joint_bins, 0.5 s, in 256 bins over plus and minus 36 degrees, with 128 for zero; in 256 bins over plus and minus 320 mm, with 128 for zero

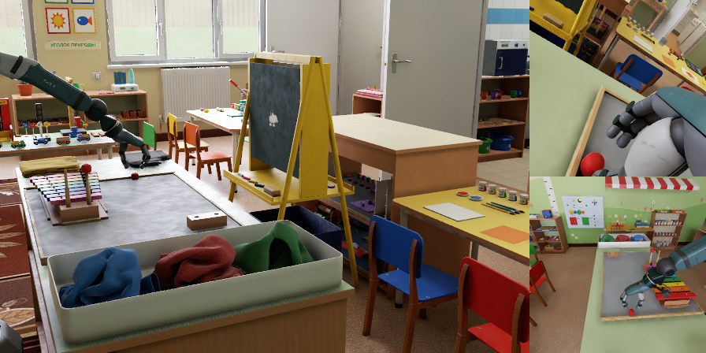R joints -89 42 82 18 14, 46 706 67, -13 3 -99, 21 98 0, 37, tips 15 21 124, 24 73 125, 6 73 125. Torso joints 471. Base. Camera 2055 282 534, -88 41 -25, 42 91 0

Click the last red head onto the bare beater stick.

127 137 130 116 129 94 128 128 128 128 128 128 128 128 128 128 128 128 128
